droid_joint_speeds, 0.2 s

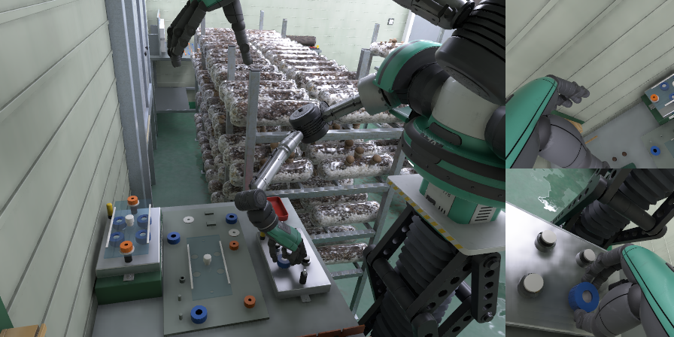R joints 48 34 -78 82 90 -91 -120, 325 -124 56, 0 1 -100, -97 25 0, 32, tips 14 24 124, 23 71 125, 6 70 124, -10 40 64, -21 39 57. L joints 120 6 -85 62 -98 91 -124, 534 -50 604, 0 0 -100, -100 0 0, 96, tips 15 12 123, 21 -106 124, 4 -106 125, -13 -107 122, -28 -104 102. Torso joints 449. Base. Camera 603 526 720, -22 -85 -48, -97 22 6

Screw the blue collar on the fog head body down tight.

[-0.43, 0.49, 0.46, 0.38, 0.23, 0.82, 1.27, 0.83, 0.004, 0.005, -0.001, -0.001, -0.008, -0.002, 0.000, -0.014, 0.003, 0.000, 0.000, -0.012, -0.003, 0.001, -0.012, 0.01, -0.01, 0.00, 0.01, 0.00, 0.01, 0.01, 0.00, 0.000, 0.000, 0.000, 0.000, 0.000, 0.000, 0.000, 0.000, 0.000, 0.000, 0.000, 0.000, 0.000, 0.000, 0.000, 0.000, 0.000, 0.000, 0.00]
